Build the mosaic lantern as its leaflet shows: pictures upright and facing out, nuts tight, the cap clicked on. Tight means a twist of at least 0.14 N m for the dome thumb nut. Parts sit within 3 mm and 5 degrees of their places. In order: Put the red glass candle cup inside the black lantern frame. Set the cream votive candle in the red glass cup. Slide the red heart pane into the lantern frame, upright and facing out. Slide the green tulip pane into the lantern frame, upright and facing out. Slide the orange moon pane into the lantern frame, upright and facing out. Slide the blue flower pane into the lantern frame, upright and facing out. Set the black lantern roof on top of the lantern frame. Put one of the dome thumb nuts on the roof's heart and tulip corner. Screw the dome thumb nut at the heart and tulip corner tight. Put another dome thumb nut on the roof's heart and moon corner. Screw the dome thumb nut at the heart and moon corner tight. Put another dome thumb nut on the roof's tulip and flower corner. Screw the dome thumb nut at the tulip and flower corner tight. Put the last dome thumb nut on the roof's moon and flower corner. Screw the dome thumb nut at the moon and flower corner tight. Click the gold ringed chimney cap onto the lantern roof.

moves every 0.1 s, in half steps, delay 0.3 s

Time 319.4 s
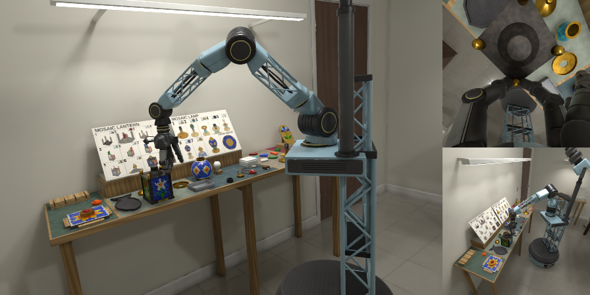C512 R432592586500600501516499599013t500481675i530616664m500517678r470617663e525465547

Ri500494504
hold
hold
Rr500499501
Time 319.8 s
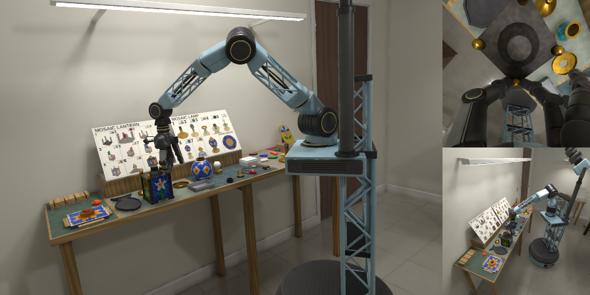C512 R432592586500600501516499599013t500480675i530607670m500517678r470611668e525465547

hold
hold
Rr500503498
hold
hold
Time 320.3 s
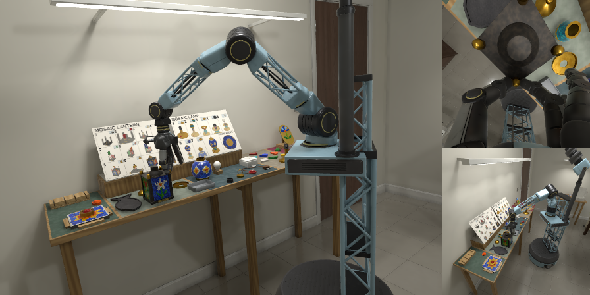C512 R432592586500600501516499599013t500480675i530603673m500517678r470609669e525465547

hold
hold
hold
hold
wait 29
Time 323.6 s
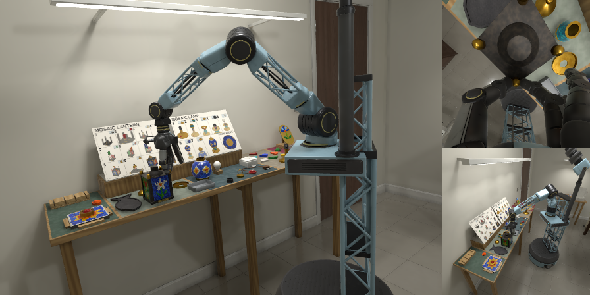C512 R432592586500600501516499599013t500481675i530603673m500517678r470612668e525465547

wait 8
R502502500498510500500t500506498i500501499m500490497r500501499
R504502499496524501500t500513495i500502498m500480492r500502499
R504504501494548501500t500521491i500500499m500468484r500500499e500508486
R504504499490572504500t500523489i500497502m500466482r500499500
R504504497492582503500i500494503r500497502
R504504497496586501500i500494503r500492505
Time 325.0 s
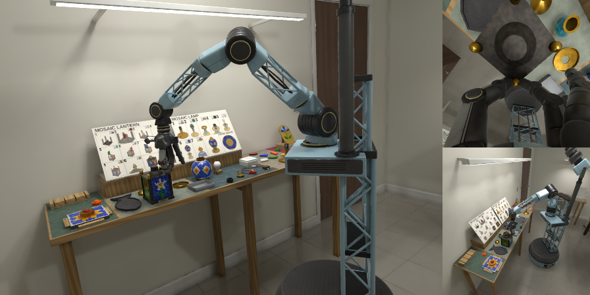C512 R432592586500600499529501596012t500481675i530603672m500516677r470612668e525465547

R504504497500586500500i500494503m500468483r500492505e500524451
R501504496500586500500
R501504496500584500500r500495503
R501504496500578500500
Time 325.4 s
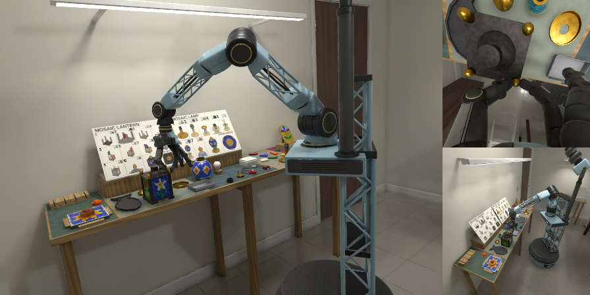C512 R432592586496600497579505562011t500481675i530598674m500515677r470607670e525467542

R501504496500550500500
hold
hold
hold
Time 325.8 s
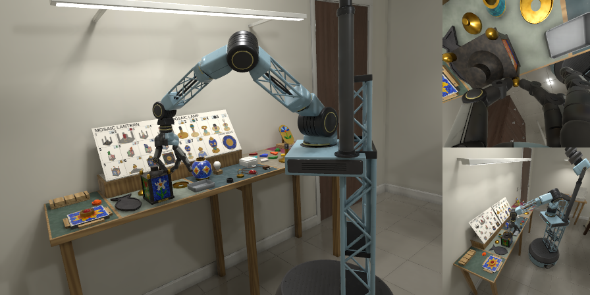C512 R432592586495600500600505508011t500481675i530595676m500515677r470601674e525473532

R501504496500530500500
R501504496498556500500e497526466
R501504496498558500500
R499506496500548500500
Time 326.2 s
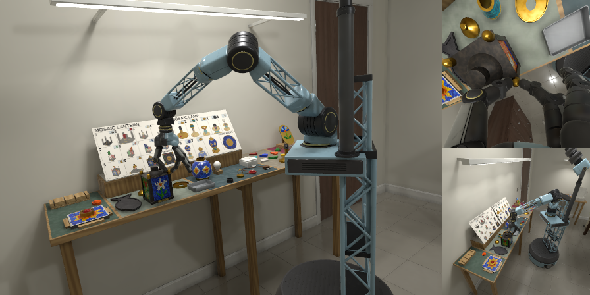C512 R432592586495600500600505503011t500481675i530595676m500515677r470600674e525473531

R500506498500528500500t500523489i500499500m500470485r500499500
hold
hold
Rt500518493m500477490r500499500
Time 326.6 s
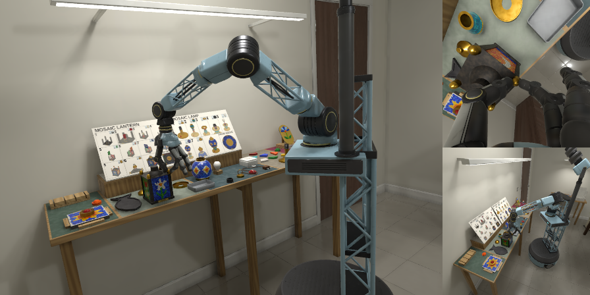C512 R432592586495600502594505465010t500481675i530595676m500514676r470600674e524478525

Rt500506498m500492497r500500501
Rt500499500m500500501r500501500
Rm500501500
hold
Rt500500499m500500499
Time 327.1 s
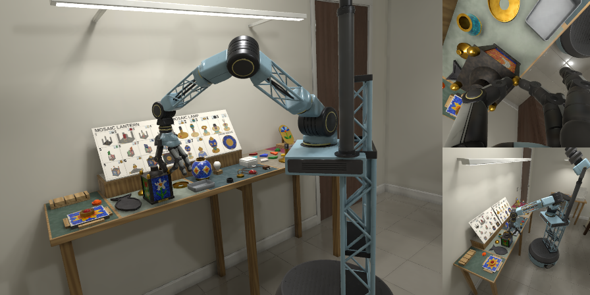C512 R432592585495600502593505464011t500480676i530594676m500515676r470600675e524479524

Rt500498500m500501500
Rm500501500
R500498500t500498500m500501500
R500480500t500494500i500509496m500506500r500507496
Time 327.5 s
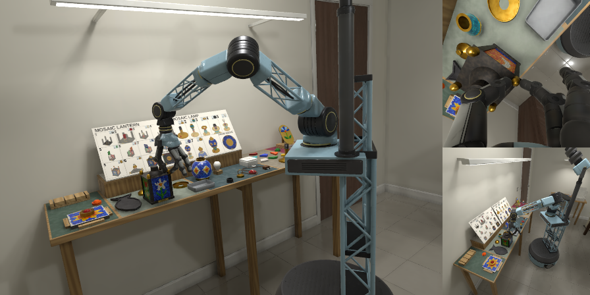C512 R432592585495600502593505464015t500479675i530594676m500517676r470600675e524479524

R500458502t500490500i500519490m500511501r500513492
R505434503500496500500t500489500i500520489m500513501r500518488
R515420506500488500500i500518488m500510501r500517488
R541418518502464498500i500513490
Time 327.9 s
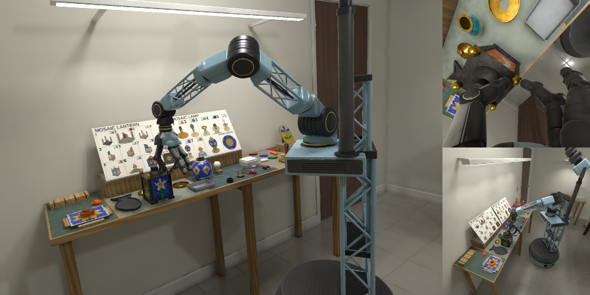C512 R432590585495600502593505464022t500475675i530598675m500520677r470603673e525478524

R570426531504440497500i500510492r500507493e562424533
R583456539504428497500r500504496
R587488539504424497500i500503497m500501500r500505496
R589512540504420497500i500501499
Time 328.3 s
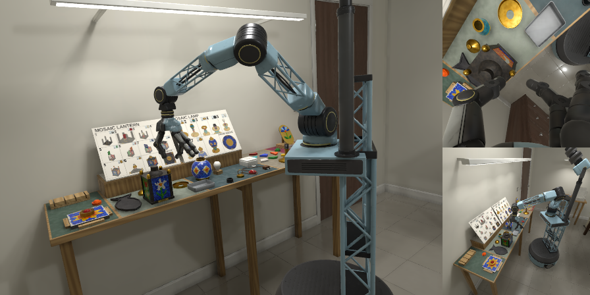C512 R438573588495600502598505482042t500466676i530620661m500531678r470620661e532468528

R594522544504420497500
R594528542504420497500r500502498
R588532541503418495500
R584534543506420497500
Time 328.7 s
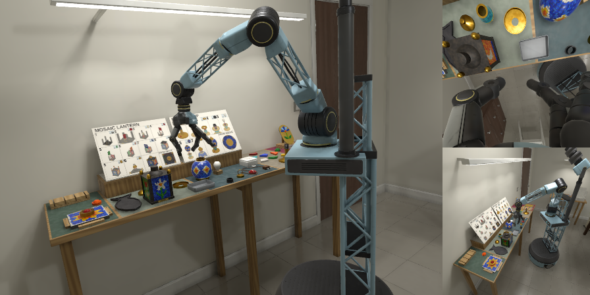C512 R457571596495600501592504540044t500465676i530624657m500532678r470624658e547451539

R580534544504422497500
R576532543504422497500
R568532544504424497500e521482553
R564532544504426497500e516486548
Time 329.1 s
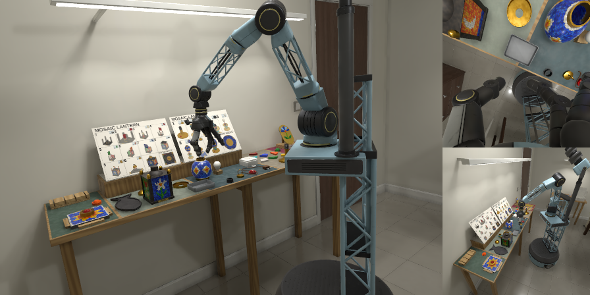C512 R476578606496600501552501585044t500465676i530625657m500532678r470625657e557441554

R560532543504426497500e512490547
R554530544502428500500e508492547
R550530545502430500500
R546530545502430498500
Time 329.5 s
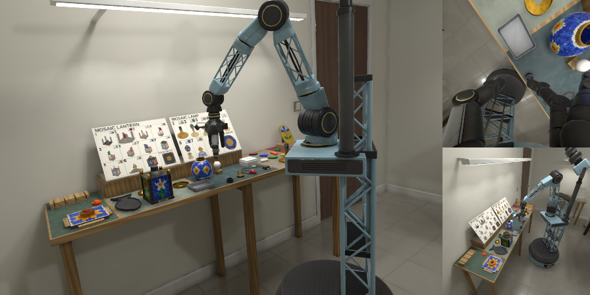C512 R491586615497600501497499600044t500465676i530625657m500532678r470625657e562436567

R542528546502430498500
R539528544502432500500
R536528545502434500500
R534528545504434499500
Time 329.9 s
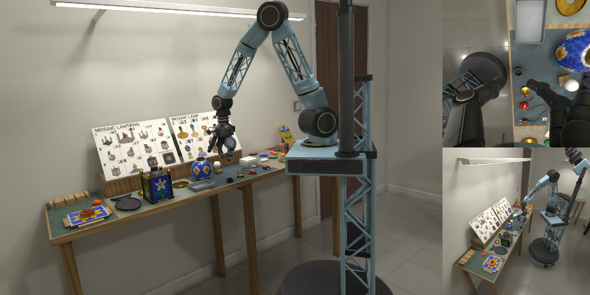C512 R501592625498600500446499584044t500465676i530625657m500532678r470625657e563435577

R534530545502434500500
R534530545502434500500
R534530545502436500500
R531534542502436500500
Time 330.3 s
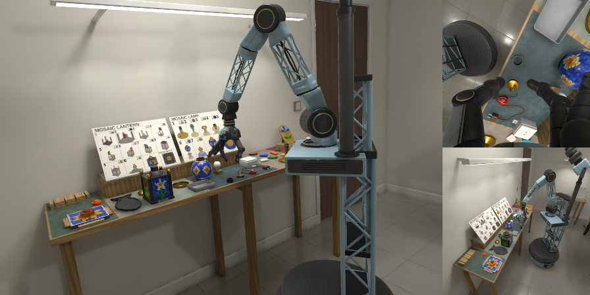C512 R509598634498600500412498547044t500465676i530625657m500532678r470625657e561435587

R531536542502438500500
R525536532502454500500
R515536518500474500500
R505528507500490500500
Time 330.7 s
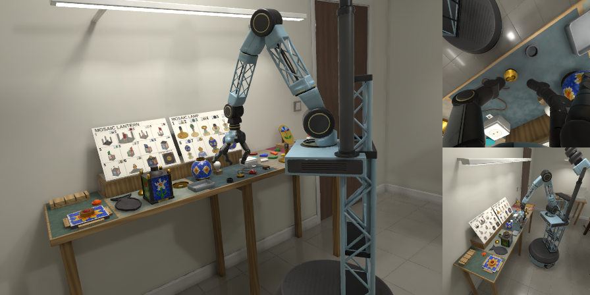C512 R516606643498600499400498499044t500465676i530625657m500532678r470625657e559437598

hold
hold
hold
R500512500
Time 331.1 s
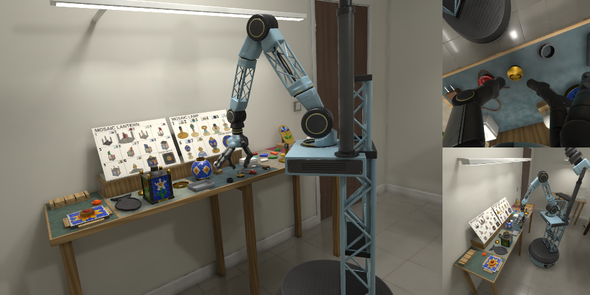C512 R519612647498600499402498482044t500465676i530625657m500532678r470625657e556440607

R500526500
R500534500
R500534500500498502500
R500530500e477518518
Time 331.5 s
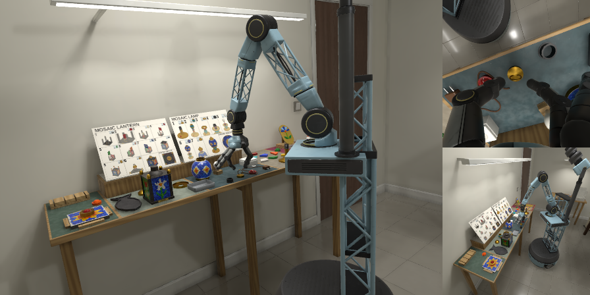C512 R519614647498600499402498482044t500465676i530625657m500532678r470625657e555441607

R500526500e478516514
R500516498e487510510
R500506500e497504505
Re500500502
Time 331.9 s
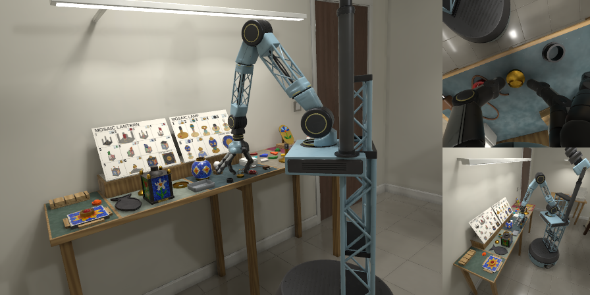C512 R519621647498600499402498481044t500465676i530625657m500532678r470625657e550444612

Rt500501500m500499500
Rt500505500m500496500
Rt500508500m500492500
Rt500511500m500489500
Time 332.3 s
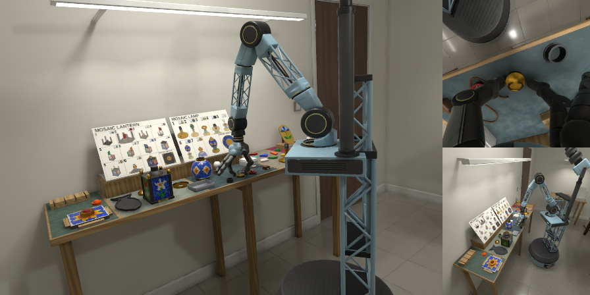C512 R519622647498600499402497481044t500465676i530625657m500532678r470625657e548446613

Rt500502500i500499501m500497500r500499501
Rt500503499i500496504m500495498r500495504
Ri500494505r500493506
Rt500506499m500492498r500493506
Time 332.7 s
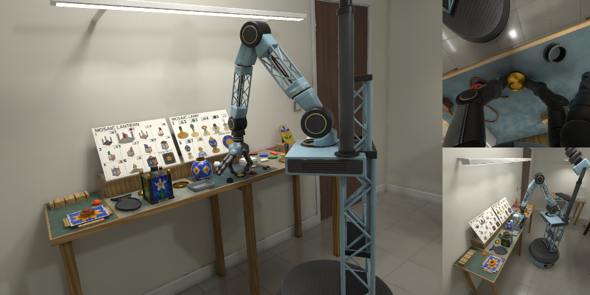C512 R519622647497600499402497481030t500472676i530625657m500525678r470625657e548446613

Ri500496503r500493506
Rt500505499i500495504r500494504
Rt500505499i500493505m500492498r500496503
R500500500t500506499i500493505m500491498r500497502
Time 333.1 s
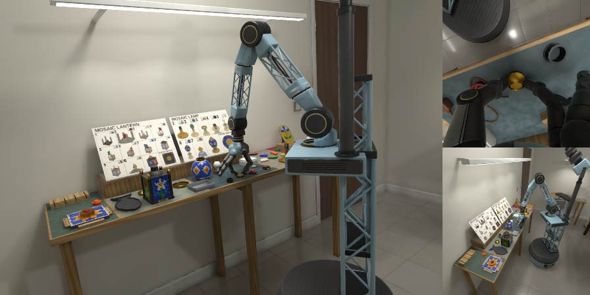C512 R519622647497600499402497481027t500473675i530619662m500523677r470618662e548446613

R500490500t500506498i500494504m500490497r500494504
R500478500t500507498i500493504m500488497
R498460498t500508498i500493504m500486496r500494504
R492444491t500509497i500493504m500485495r500494503
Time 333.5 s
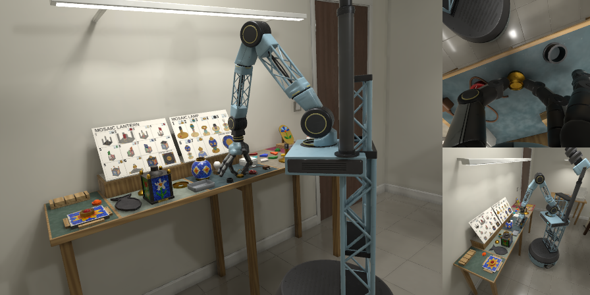C512 R519622647497600499402497481025t500475675i530612667m500523677r470613666e549445613

R478428479500498498500t500510497i500493504m500484494r500494503
R462416464500494498500t500511497i500493504m500483494r500494503
R445418446500492500500i500493504r500493504
R433428434500490500500
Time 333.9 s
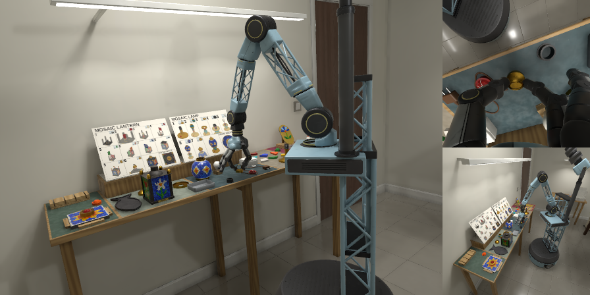C512 R518612646497600499402497481024t500475675i530605671m500522678r470605671e554441607

R419440426500488498500i500496502m500482493r500494503
R413452423500488498500
R409458423500490500500
R405460428500490500500
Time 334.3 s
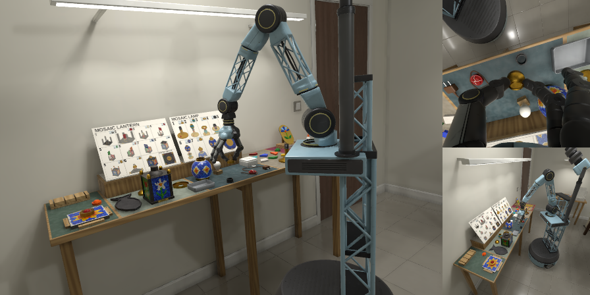C512 R505595634498600499403497475024t500476675i530597675m500522678r470598675e564435594

R400462435498488500500
R397466439498488500500
R394468444498490500500
R392468446498492502500e452524475
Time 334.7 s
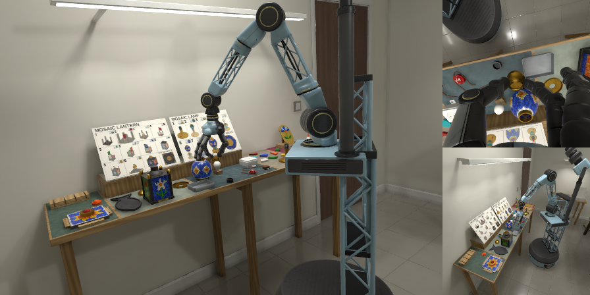C512 R485586618499600500406499467024t500476675i530596676m500522678r470595676e562435586

R389468451500492502500
R387470453500490502500
R386472457500490500500
R386474459498492500500
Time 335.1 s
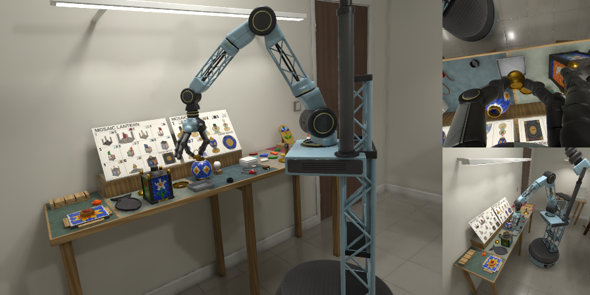C512 R461579606499600499408498460024t500476675i530596676m500522678r470595676e553439582

R384480458498492502500
R386486457500492502500
R395502462500492502500
R409520466498494502500
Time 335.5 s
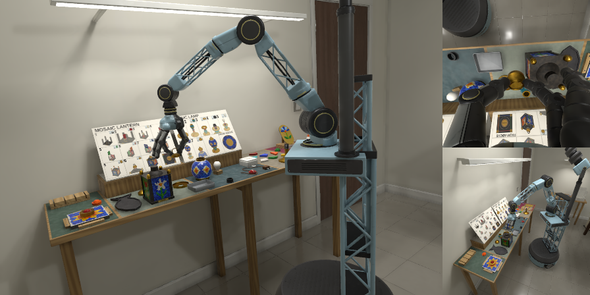C512 R437573597499600499411499454024t500476675i530596676m500522678r470595676e539447578

R444534481
R477536494
R496522501501498504500
hold
